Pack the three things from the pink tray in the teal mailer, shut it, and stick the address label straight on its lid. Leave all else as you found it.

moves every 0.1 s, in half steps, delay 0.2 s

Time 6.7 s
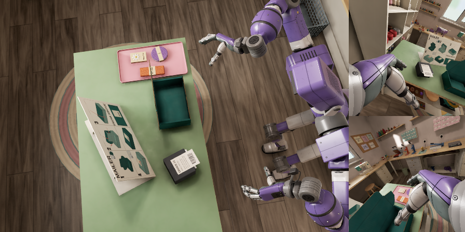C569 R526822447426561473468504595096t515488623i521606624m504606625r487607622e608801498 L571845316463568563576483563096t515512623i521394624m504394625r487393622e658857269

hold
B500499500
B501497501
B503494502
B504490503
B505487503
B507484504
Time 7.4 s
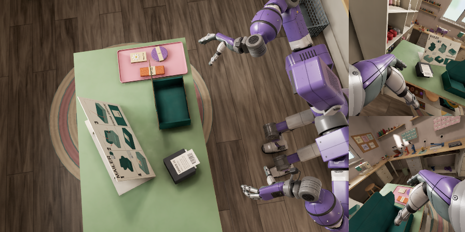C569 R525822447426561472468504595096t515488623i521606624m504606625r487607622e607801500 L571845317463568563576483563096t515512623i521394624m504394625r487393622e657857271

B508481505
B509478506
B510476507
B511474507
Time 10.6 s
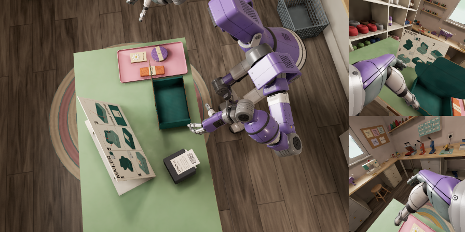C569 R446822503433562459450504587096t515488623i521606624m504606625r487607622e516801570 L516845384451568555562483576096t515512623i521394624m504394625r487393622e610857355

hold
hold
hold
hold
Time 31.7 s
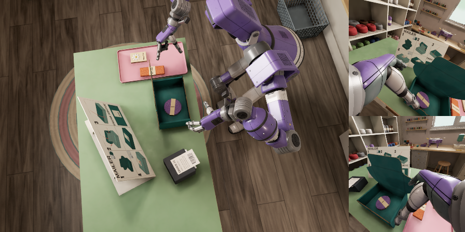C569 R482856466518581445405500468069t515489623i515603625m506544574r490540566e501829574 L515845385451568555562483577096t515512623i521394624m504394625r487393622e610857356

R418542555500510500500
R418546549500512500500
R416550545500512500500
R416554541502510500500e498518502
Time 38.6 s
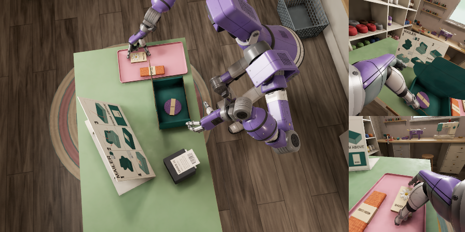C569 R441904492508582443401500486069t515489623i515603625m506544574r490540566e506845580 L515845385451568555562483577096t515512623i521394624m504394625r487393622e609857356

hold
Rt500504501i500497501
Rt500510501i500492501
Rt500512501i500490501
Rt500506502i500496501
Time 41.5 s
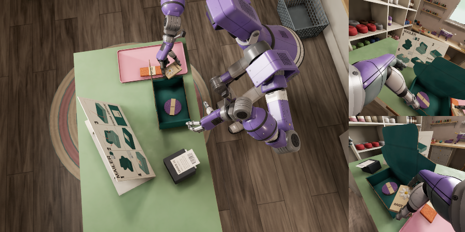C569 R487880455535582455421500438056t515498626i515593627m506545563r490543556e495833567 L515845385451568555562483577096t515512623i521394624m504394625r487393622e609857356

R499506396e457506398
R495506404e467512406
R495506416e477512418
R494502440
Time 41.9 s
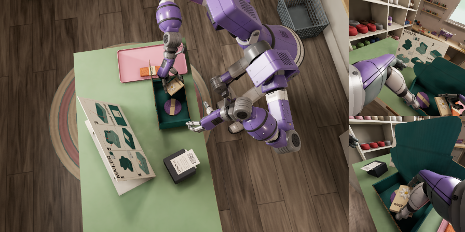C569 R488881431537582457423501436056t515498626i515593627m506545563r490543556e482831539 L515845385451568555562483577096t515512623i521394624m504394625r487393622e609857356

R494502460
R496500480
hold
R498500500t502518501r500501499
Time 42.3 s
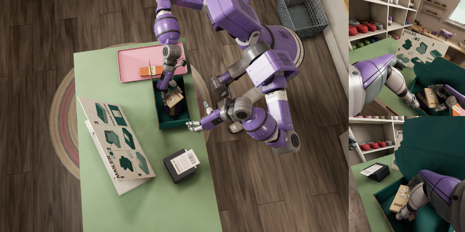C569 R487882419537582457423501436056t515498626i515593627m506545563r490543556e480832530 L515845385451568555562483577096t515512623i521394624m504394625r487393622e609857356

hold
R500504500
R500520500
R500540500
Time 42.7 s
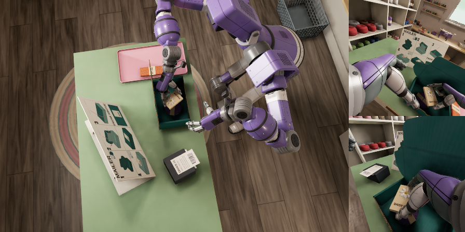C569 R487882418536582456423500436056t516498625i515593627m506545563r490543555e480832530 L515845385451568555562483577096t515512623i521394624m504394625r487393622e609857356

R500558500
R500570500
R500564500
R500550500
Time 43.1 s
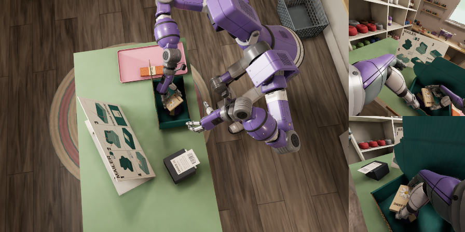C569 R487891418536582456423500436056t516498625i515593627m506545563r490544555e479839529 L515845385451568555562483577096t515512623i521394624m504394625r487393622e609857356

R500538502
R500526502
R500514500
R500504500
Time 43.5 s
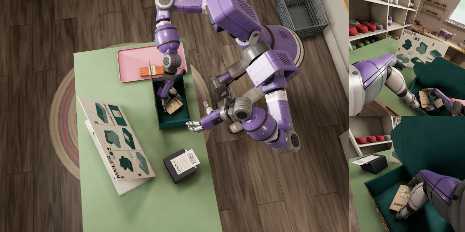C569 R487900418536582456423500436056t516498625i515593627m506545563r490544555e479844528 L515845385451568555562483577096t515512623i521394624m504394625r487393622e609857356

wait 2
Rt500513501i500487501
Rt500504501i500496501
R500498500t500499500i500501500
R500478500t500499500i500501500e500490506
R500456500
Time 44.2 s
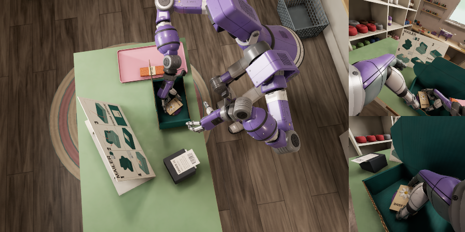C569 R487902419536582456423500436058t516497625i516595627m506545563r490544555e479845528 L515845385451568555562483577096t515512623i521394624m504394625r487393622e609857356

R502434506500494504500
R506420518502488506500
R510420542504480510500
R514424564506474514500e522440562
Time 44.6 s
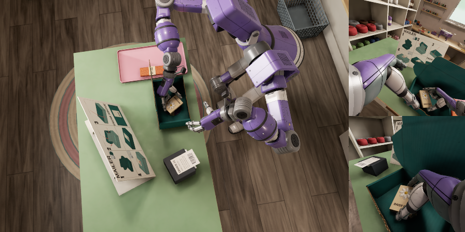C569 R487892420536583457425499434059t516496625i516596627m506545563r490544555e480836531 L515845385451568555562483577096t515512623i521394624m504394625r487393622e609857356

R515436580506470516500
R517444588506468518500
R515456590506466518500i500498500
R511466590508466518500
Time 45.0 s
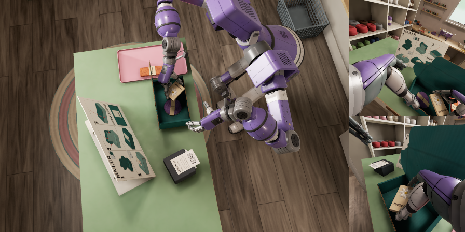C569 R490877434534588467438494422059t516496625i516596627m506545563r490544555e486825546 L515845385451568555562483577096t515512623i521394624m504394625r487393622e609857356

R505478590508466516500e535516576
R497486590508466516500t501501501e535526572
R483502586508466518500i500499501e532534560
R471512584508466518500
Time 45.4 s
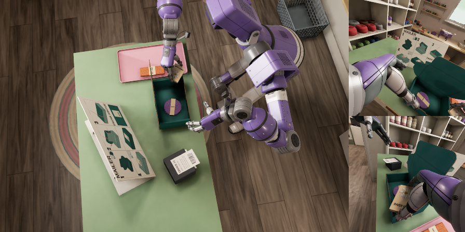C569 R492871451529593477457491410059t516496625i516595626m506545563r490544555e492825559 L515845385451568555562483577096t515512623i521394624m504394625r487393622e609857356

R459526578508466518500
R447532572508466518500t500502500
R440536566508468518500
R432536565508468518500
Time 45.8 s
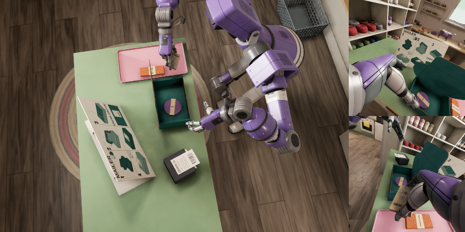C569 R485874471519598488484491402060t517496625i516595627m506545563r490544555e499833572 L515845385451568555562483577096t515512623i521394624m504394625r487393622e609857356

R428536565508468518500t499502501
R426536565508470518500
R432532557506474516500
R442528548506480512500
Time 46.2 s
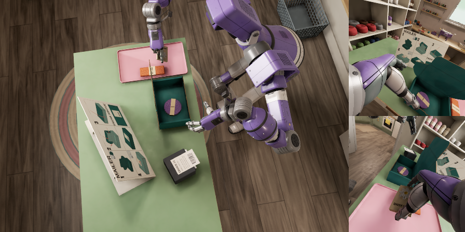C569 R472880483510599495505495400059t516496625i516595627m506545563r490544555e500836573 L515845385451568555562483577096t515512623i521394624m504394625r487393622e609857356

R456520536504486508500
R472512524504492504500
R486506512502496502500i500498500
hold
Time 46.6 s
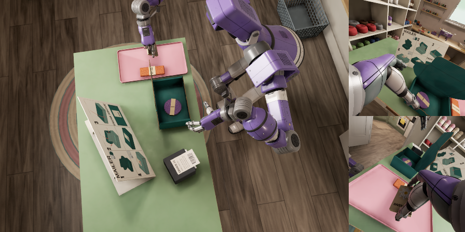C569 R459886494501600500521499402059t516496625i516596627m506545563r490544555e498837572 L515845385451568555562483577096t515512623i521394624m504394625r487393622e609857356

hold
Rt500503500i500498501
hold
Rt504502500i501500500
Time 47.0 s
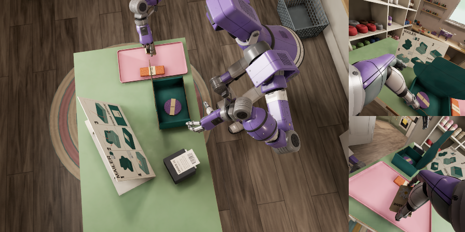C569 R458887495501600500522500402059t516496625i516595626m506545563r490544555e498837572 L515845385451568555562483577096t515512623i521394624m504394625r487393622e609857356

Rt525516501i502509497m500495512r500498504
Rt550544490i505533485m498511546r500497531
Rt553570472i507541476m498559561r497528561
Rt525582455i508533476m498605530r493584550
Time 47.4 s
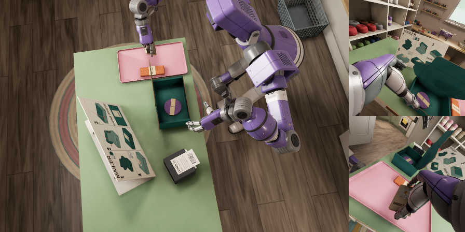C569 R458887495500600500522500402056t524499626i516598626m506543565r490543556e498837572 L515845385451568555562483577096t515512623i521394624m504394625r487393622e609857356

Rt490568458i506516485m500592498r493603510
Rm501549481
Rt486514492i502506493m501513490
Rt492504498i501504495m500509491r500508493
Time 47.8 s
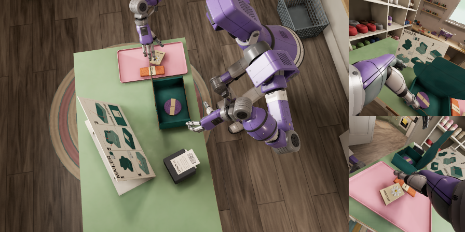C569 R458887495500600500522500402030t568595579i525639603m504642613r483629611e498837572 L515845385451568555562483577096t515512623i521394624m504394625r487393622e609857356

Rr500503497
R500510500i501503496
R500532500m500501499
R500558500e500522500
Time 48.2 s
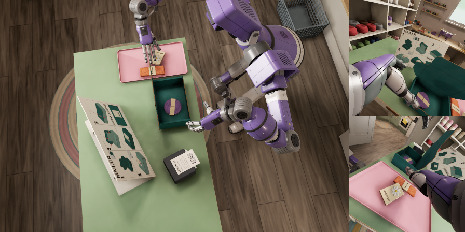C569 R458887495500600500522500402028t556603575i526640601m504653603r483645598e498837572 L515845385451568555562483577096t515512623i521394624m504394625r487393622e609857356

R500578500i500503496e498526500
R500578500t500501500
R502566500
R502546502
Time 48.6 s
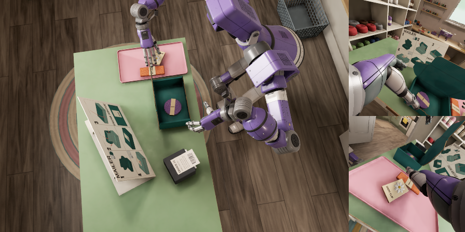C569 R458900495501600500522500402029t555604574i527641600m504654602r483645597e497842571 L515845385451568555562483577096t515512623i521394624m504394625r487393622e609857356

R500532504
R498518508t501499500
R498508516
R498504524t500499500i500502497m500499501
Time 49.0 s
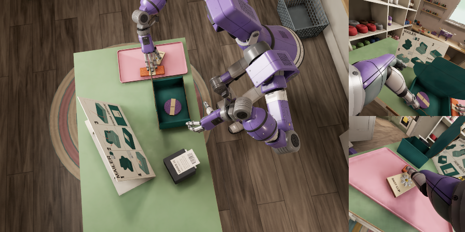C569 R458909496500600500522500402028t555604574i526641600m504654601r483645597e497844571 L515845385451568555562483577096t515512623i521394624m504394625r487393622e609857356

R498502526
R498502524i501503496
R498502522t499501500m500497503
R498502520
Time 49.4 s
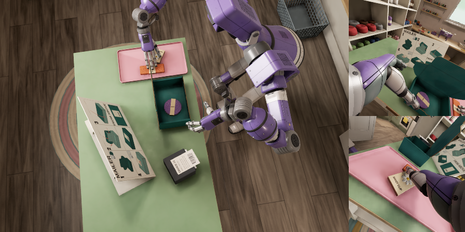C569 R457909500501600500522499402030t555603574i526641600m504655600r483645597e499844573 L515845385451568555562483577096t515512623i521394624m504394625r487393622e609857356

Ri501503495m500497504
Rt501500500m500497504
Rt501500500i500503495m500496504
Ri500503497
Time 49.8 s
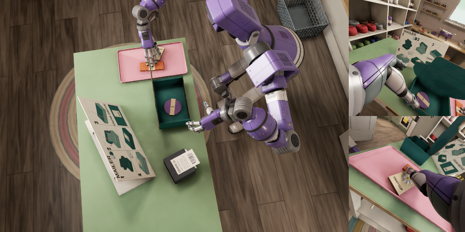C569 R457909503500600500522499402029t555604574i527642599m504655600r483645597e500844574 L515845385451568555562483577096t515512623i521394624m504394625r487393622e609857356

Ri500501498m500496505
R500490500t501500500i500502497
R500472498i500499500m500496505
R498450498
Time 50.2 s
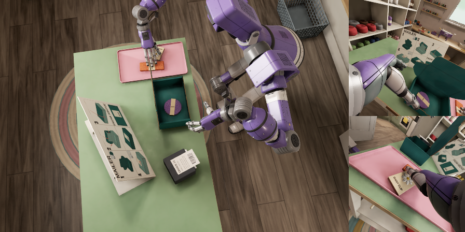C569 R457909503500600500522499402030t556604574i527644597m504654600r483645597e500844574 L515845385451568555562483577096t515512623i521394624m504394625r487393622e609857356

R498434496i500499501m500501499
R500428496t499500500m500503497
R500434496
R500448496
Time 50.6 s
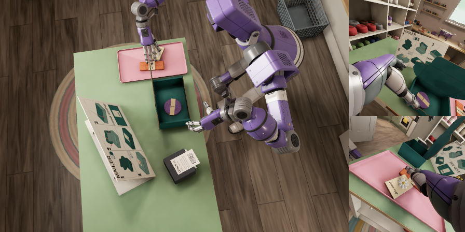C569 R457898503500600500522500402029t557604574i527643597m504652604r483645597e501840575 L515845385451568555562483577096t515512623i521394624m504394625r487393622e609857356

R500464498500500500500
R500480498m500500499
R500492500
hold
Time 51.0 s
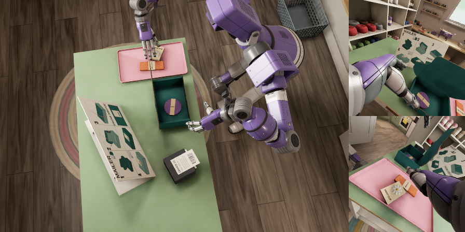C569 R457888502500600500522500402030t556604574i527643597m504654602r483645597e501838575 L515845385451568555562483577096t515512623i521394624m504394625r487393622e609857356

R500500500
hold
Rt506497502i499498503m500497504
Rt521476515i495488512m499471520r500488511
Rt519447533i491476520m500419518r503444523
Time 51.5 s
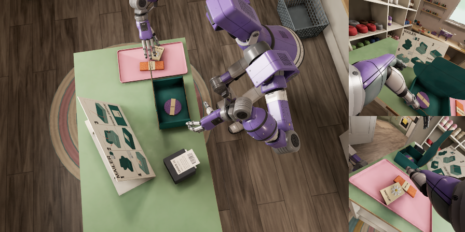C569 R457888502500600500522500402030t556604574i527643597m504653601r483645597e501838575 L515845385451568555562483577096t515512623i521394624m504394625r487393622e609857356

Rt492420545i490468522m502399479r506406499
Rt448410536i494477514m503427454r507414458
Rt447435518i497485508m502471460
Rt459464502i499493503r502489471
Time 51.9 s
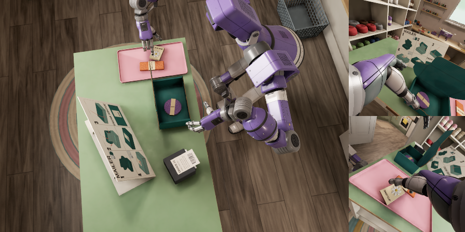C569 R457888502500600500522500402040t558525622i516613621m505549594r488551599e501838575 L515845385451568555562483577096t515512623i521394624m504394625r487393622e609857356

Rt484485497m500498493
Rt492494498r500500495
R498498500500500498500t496504500i500497501
R488484498502502492500t497511501i500491502m500500499
